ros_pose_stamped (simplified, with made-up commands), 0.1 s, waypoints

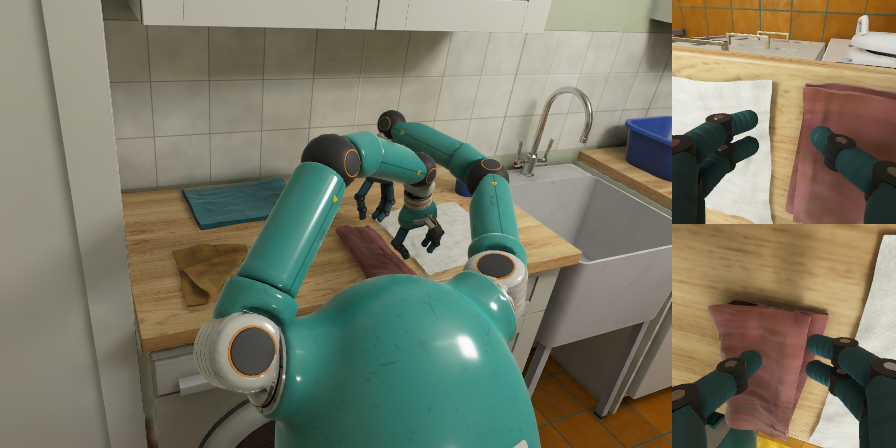R 581 -294 63, -20 23 -95, 11 -96 -26, 34, tips 0 -26 146, 12 25 147, -12 25 147. L 386 -304 73, 12 -27 -95, 5 96 -27, 40, tips 0 29 146, 12 -28 146, -12 -27 146. Camera -459 416 738, 75 -44 -49, -45 -89 10
right_pose: {position: {x: 0.5811, y: -0.2938, z: 0.0632}, orientation: {x: -0.986, y: -0.070, z: 0.092, w: 0.123}}
right_gripper: {position: 0.0341}
right_thumb: {thumb_x: 0.0000, thumb_y: -0.0260, thumb_z: 0.1456}
right_index: {index_x: 0.0115, index_y: 0.0254, index_z: 0.1465}
right_middle: {middle_x: -0.0115, middle_y: 0.0250, middle_z: 0.1469}
left_pose: {position: {x: 0.3863, y: -0.3043, z: 0.0732}, orientation: {x: 0.017, y: 0.988, z: -0.137, w: 0.066}}
left_gripper: {position: 0.0401}
left_thumb: {thumb_x: 0.0000, thumb_y: 0.0295, thumb_z: 0.1456}
left_index: {index_x: 0.0115, index_y: -0.0280, index_z: 0.1465}
left_middle: {middle_x: -0.0115, middle_y: -0.0275, middle_z: 0.1463}

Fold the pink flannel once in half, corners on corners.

right_pose: {position: {x: 0.5811, y: -0.2936, z: 0.0629}, orientation: {x: -0.986, y: -0.070, z: 0.092, w: 0.123}}
right_gripper: {position: 0.0337}
right_thumb: {thumb_x: 0.0000, thumb_y: -0.0259, thumb_z: 0.1449}
right_index: {index_x: 0.0115, index_y: 0.0255, index_z: 0.1474}
right_middle: {middle_x: -0.0115, middle_y: 0.0250, middle_z: 0.1472}
left_pose: {position: {x: 0.3863, y: -0.3043, z: 0.0727}, orientation: {x: 0.017, y: 0.988, z: -0.137, w: 0.065}}
left_gripper: {position: 0.0414}
left_thumb: {thumb_x: 0.0000, thumb_y: 0.0307, thumb_z: 0.1456}
left_index: {index_x: 0.0115, index_y: -0.0276, index_z: 0.1471}
left_middle: {middle_x: -0.0115, middle_y: -0.0276, middle_z: 0.1463}
